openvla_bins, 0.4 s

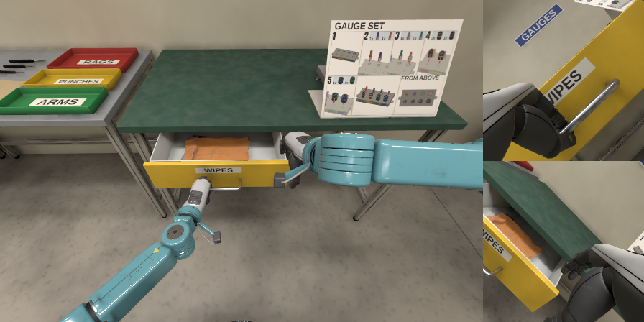R 116 13 507, -2 53 85, -9 -85 52, 81, tips 16 -1 125, 21 95 126, 4 95 126. L -108 91 691, 9 1 100, -10 100 0, 0, tips 14 -38 123, 17 -50 125, 4 -47 122. Base. Head 0 49. Camera 1311, 0 -66 -75

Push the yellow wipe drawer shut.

128 128 128 128 128 128 216 128 128 128 128 128 128 128 128 128 128 101 151 128 128 128 0 128 128 128 128 128 128 128 128 128 128 128 128 128 128
